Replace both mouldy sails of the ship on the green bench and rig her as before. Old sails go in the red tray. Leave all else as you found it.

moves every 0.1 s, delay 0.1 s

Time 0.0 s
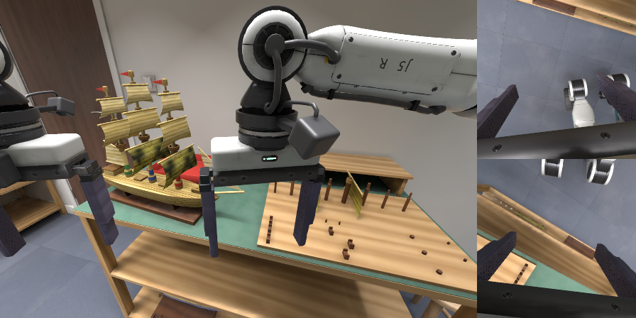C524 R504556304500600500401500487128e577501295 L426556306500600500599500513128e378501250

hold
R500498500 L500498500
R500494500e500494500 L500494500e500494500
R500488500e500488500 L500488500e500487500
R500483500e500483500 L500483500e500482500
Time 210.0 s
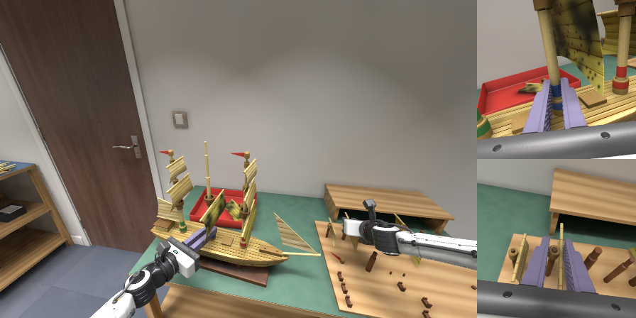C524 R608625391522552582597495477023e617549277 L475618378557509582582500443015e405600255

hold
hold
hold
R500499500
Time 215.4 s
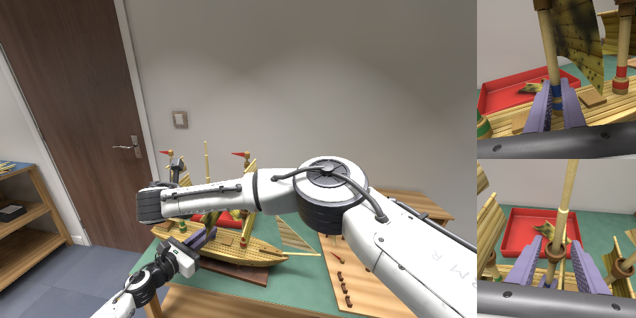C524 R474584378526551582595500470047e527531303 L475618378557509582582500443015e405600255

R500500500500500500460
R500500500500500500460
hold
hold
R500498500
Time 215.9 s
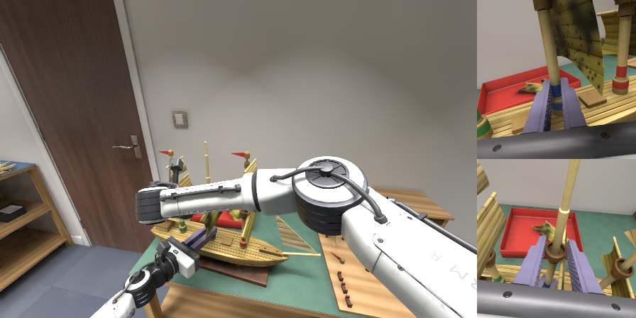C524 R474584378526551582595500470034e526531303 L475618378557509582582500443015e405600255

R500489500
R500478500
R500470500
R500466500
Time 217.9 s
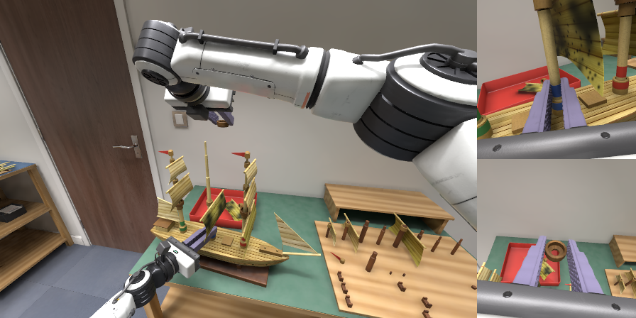C524 R493522378524550583596500472034e547502299 L475618378557509582582500443015e405600255

R548517497499498500500
R547521495499498500500
R545525494499498500500
R543527493499497499500
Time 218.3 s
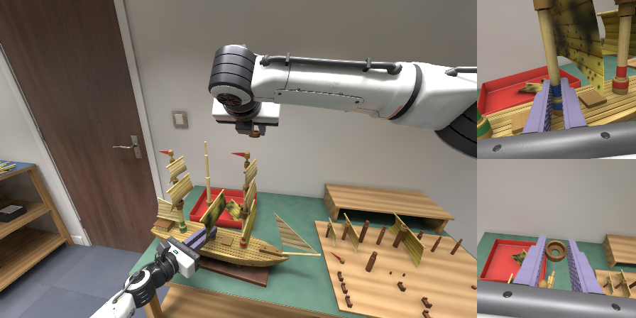C524 R512530376521550584597500476034e566503299 L475618378557509582582500443015e405600255

R540531491499497499500
R538533490500497500500
R536535489500496500500
R534538488499496499500e539519485
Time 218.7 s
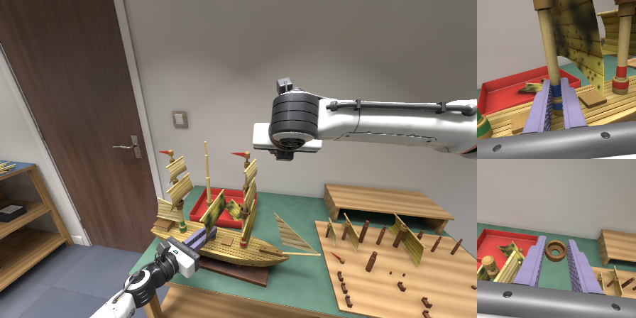C524 R529544372516550585598500481034e588511296 L475618377557509582582500443015e405600255

R531539488499497499500e535519484
R530540488500497500500e534523482
R529540488500497500500e534522479
R529541487499496499500
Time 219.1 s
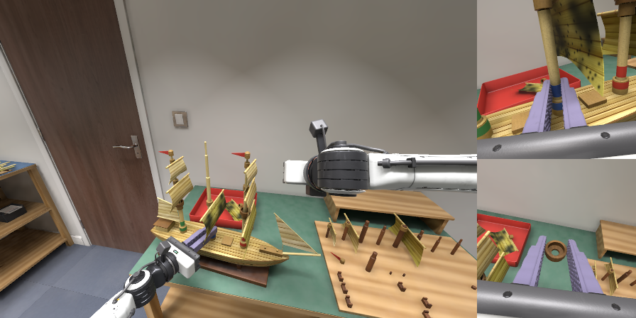C524 R543562366512550586599499487034e605521288 L475618377557509582582500443015e405600255

R528541487499496499500
R529541487500497500500
R529541487500497500500
R529540487500497500500
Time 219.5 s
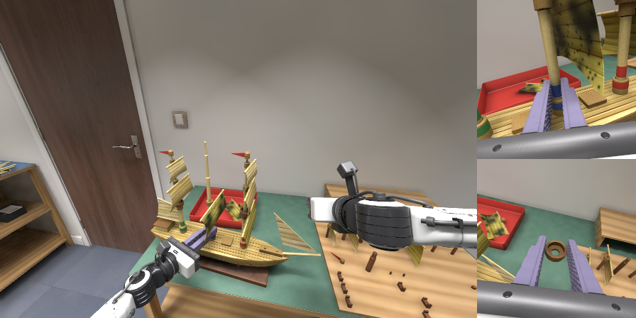C524 R556580360507551586600498492034e618532276 L475618378557509582582500443015e405600255

R529540488500497500500
R529541488500497500500
R530541487500497499500
R529541487499497499500
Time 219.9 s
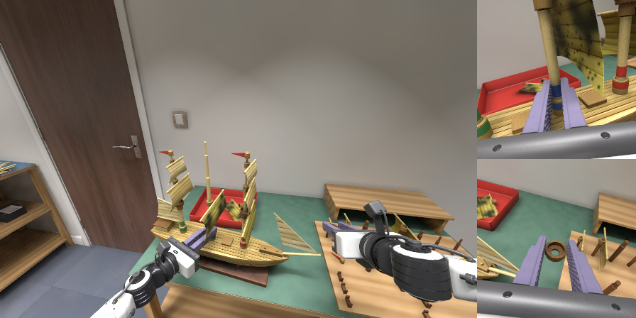C524 R569598354503550586600498497034e627540261 L475618378557509582582500443015e405600255

R528541487499498500500
R529541488500498500500
R529541488
R528541487500499500500
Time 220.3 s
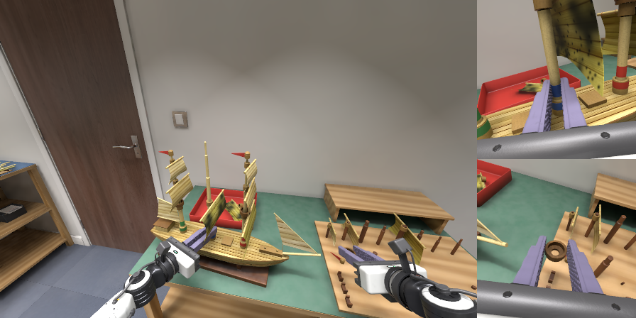C524 R582617348501551586600497501034e631543250 L475618378557509582582500443015e405600255

R527541488500499500500
R524540489
R518532491
R513522494
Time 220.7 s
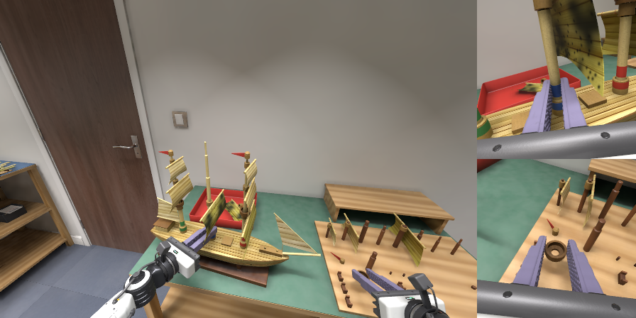C524 R593635343499551586600498502034e631545249 L475618378557509582582500443015e405600255

R507512497
hold
hold
hold
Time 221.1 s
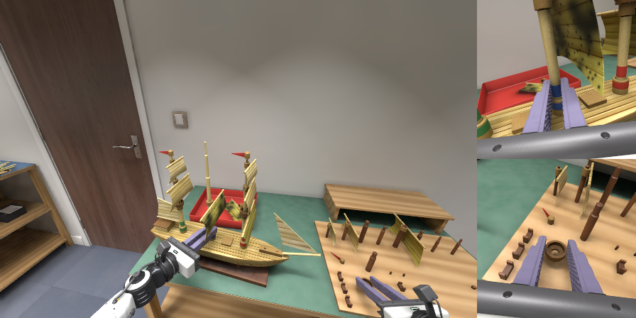C524 R596639341500551586600498502034e630546251 L475618378557509582582500443015e405600255

R500499500
hold
R501499500
hold
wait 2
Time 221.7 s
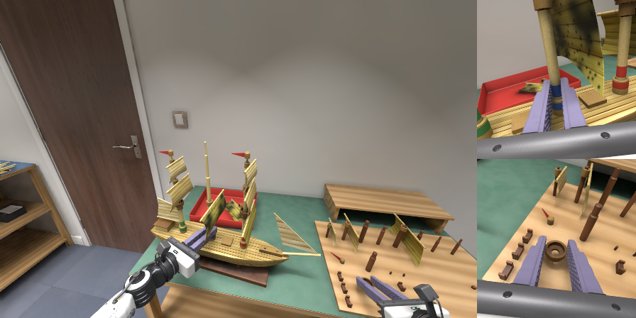C524 R596639341500551586600498502034e630546250 L475618378557509582582500443015e405600255

hold
R500509500500499500500
R500516500e496509509
R500514500
R500508500
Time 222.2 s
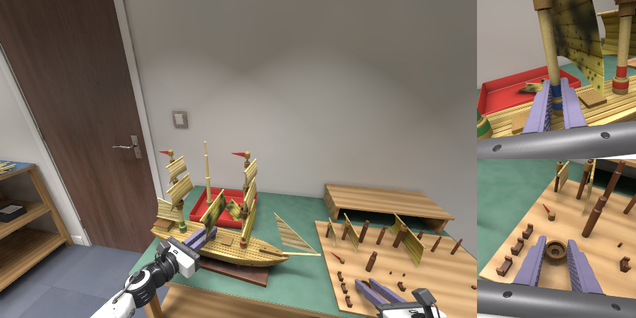C524 R596643341499551586600498503034e629548253 L475618377557509582582500443015e405600255

R499503500
hold
hold
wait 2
R500500500500500499513
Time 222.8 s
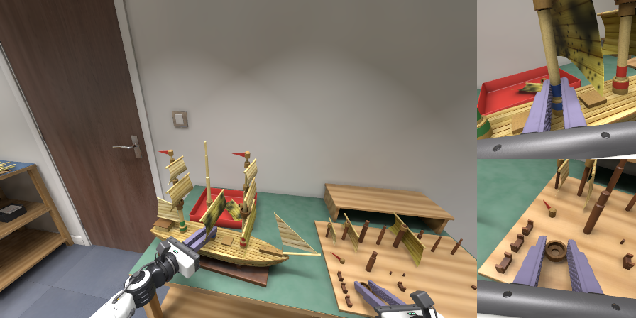C524 R596644341499551586600498503034e629549254 L475618378557509582582500443015e405600255

hold
hold
hold
hold
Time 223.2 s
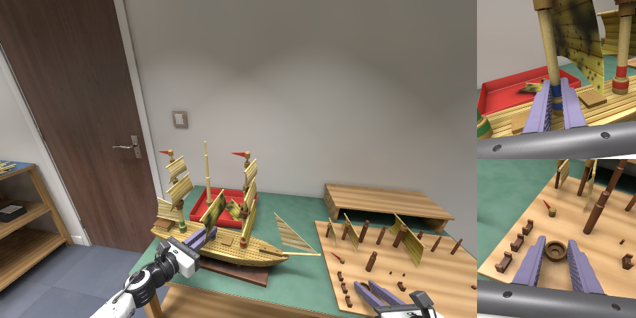C524 R596644341499551586600497503046e629549254 L475618378557509582582500443015e405600255

hold
R500495495
R501486486
R498477480
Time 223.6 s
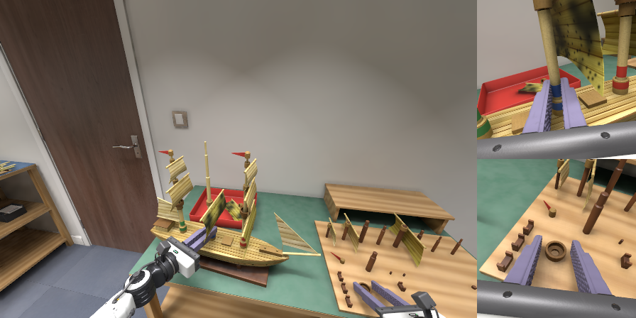C524 R596642338499551586600497503047e630547250 L475618377557509582582500443015e405600255

R491473479
R479474484500501501500
R464477492
R454483500499501501500
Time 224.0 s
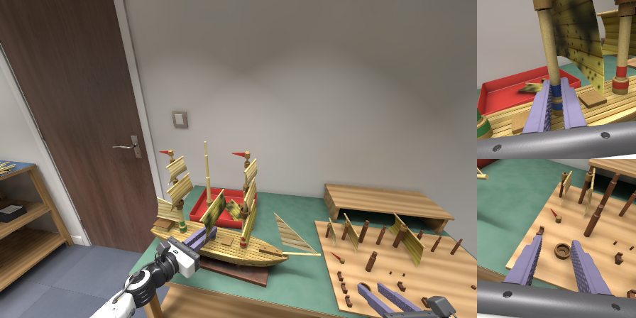C523 R589631332500551586600497502047e632544243 L475618378557509582582500443015e405600255

R450488505498502501500
R448491506497502501500
R448493506496502501500
R448494505495501501500e474514551
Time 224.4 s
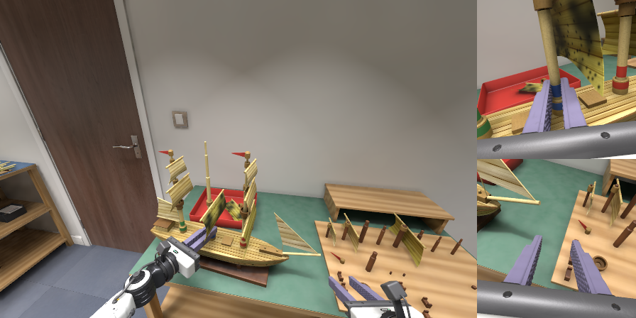C524 R564626334502555584600499499047e626551262 L475618378557509582582500443015e405600255

R447492503494501502500
R448488500493501503500
R450485496492501503500
R452481494492501503500
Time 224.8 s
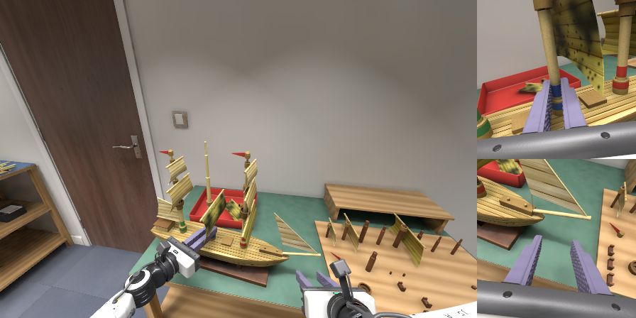C524 R543622335501562578600502497047e615555278 L475618378557509582582500443015e405600255

R453477492491500504500e465494533
R455473490491500504500e464490530
R457471490492501503500e463490528
R458470492493501503500e460488525
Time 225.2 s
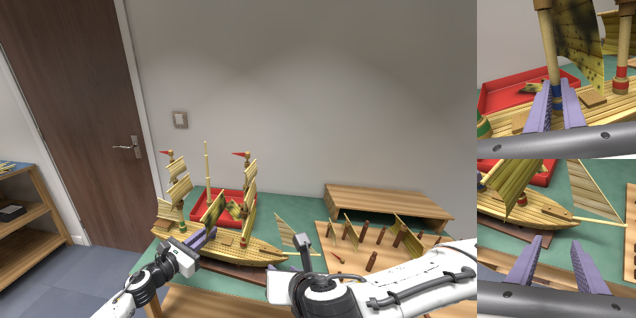C524 R522611331498572570600507496047e600553294 L475618378557509582582500443015e405600255

R459468495495502503500e458487522
R459467499497503502500e455487520
R459468504499503501500e453483517
R460468509501504500500e451469514
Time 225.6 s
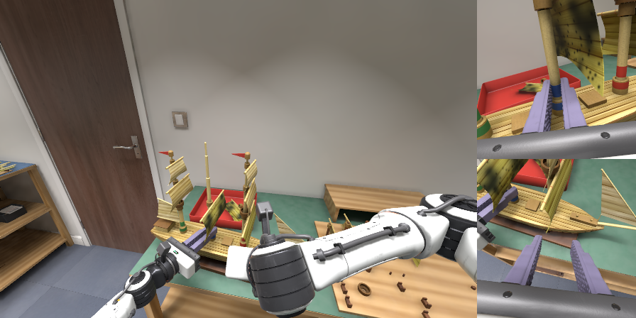C524 R502595331498576565599510491047e575546306 L475619378557509582582500443015e406600255

R461469516505506498500e451454509
R464472524508507496500e449452502
R466475532511508495500e449468497
R470481539513508494500e450484494
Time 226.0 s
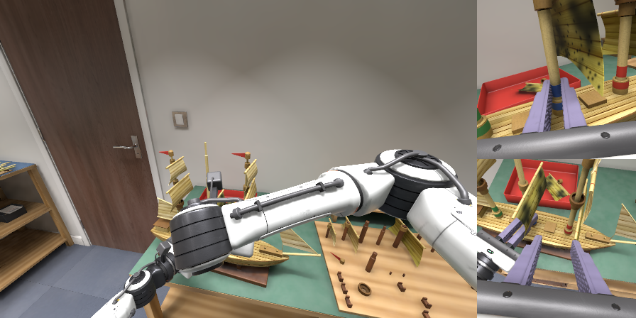C524 R487583339508570571598506482047e558531309 L475619378557509582582500443015e406600255

R475489545513508494500
R479496548512507494500
R482503549509505495500
R485507543506502497500
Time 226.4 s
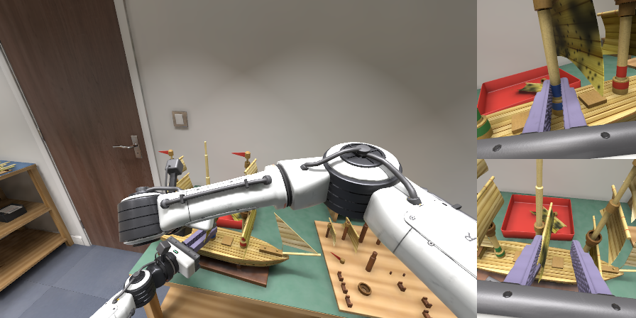C524 R477579359524555580596501471047e536527306 L475618378557509582582500443015e405600255

R489509533504500499500
R494508520
R498504509501499500500
hold
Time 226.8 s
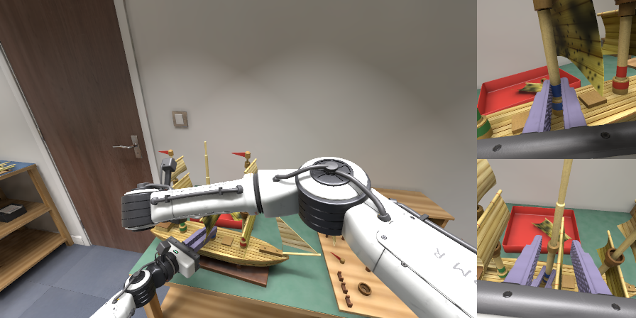C524 R473581371527551582595500469047e527532304 L475618377557509582582500443015e405600255

hold
hold
hold
R500502500
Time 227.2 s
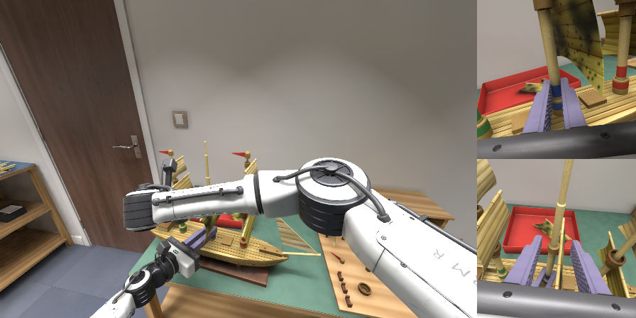C524 R473581372526551582595500470047e527532304 L475618378557509582582500443015e405600255

R500503500
hold
hold
hold
R501504506500502500500
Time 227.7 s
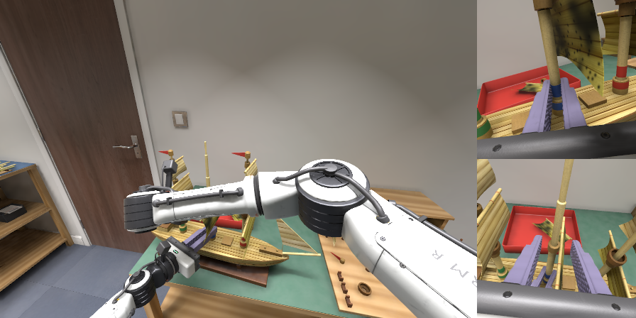C524 R473582372526551582595500470047e527533304 L475618378557509582582500443015e405600255

R503508511500503500500
R503509510
R502508508
R502508507
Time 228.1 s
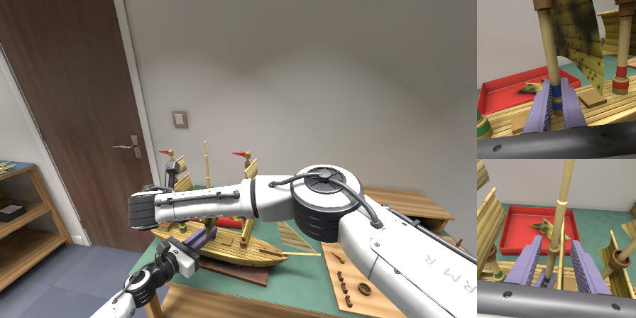C524 R474585375528551581594500467047e526535303 L475618377557509582582500443015e405600255

R502507507
R502504504
hold
R500500500
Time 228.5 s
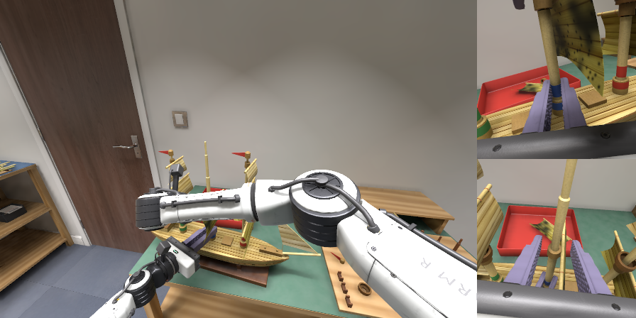C524 R475588378528551581594500467047e526537304 L475618377557509582582500443015e405600255

hold
R500500500500500500460
R500501500500500500460
R500500500500500500460
hold
R500500500500500500460
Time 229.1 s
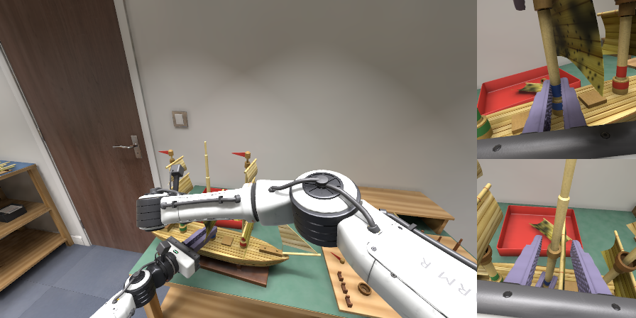C524 R475588378528551581594500467046e526537304 L475618378557509582582500443015e405600255

R500500500500500500473
R500498500
R500488500
R500475500
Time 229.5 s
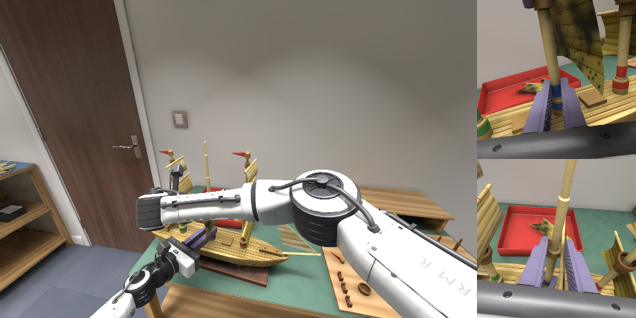C524 R474587378528551581594500467026e526536304 L475618378557509582582500443015e405600255

R500465500
R500460500
R501459501
R500459501
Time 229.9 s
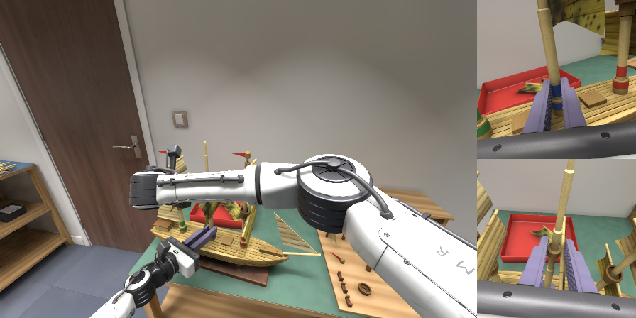C524 R474571378528551581595500467026e528527303 L475618378557509582582500443015e405600255

R500459501
R500459500
R500459500
R500459501
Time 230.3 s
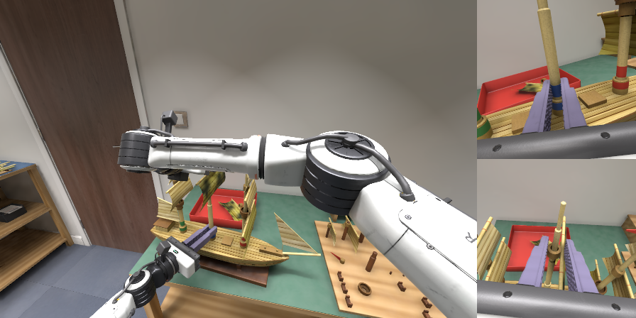C524 R475553378528551581595500467026e527519301 L475618378557509582582500443015e405600255

R500459501
R500460500
R500465500
R500472501
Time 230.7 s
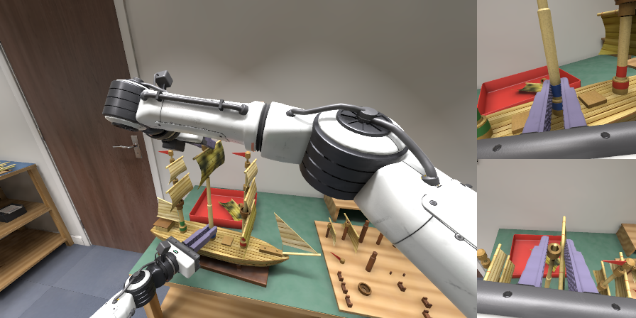C524 R475537378528551581594500467026e526513298 L475618378557509582582500443015e405600255

R500484501
hold
hold
hold
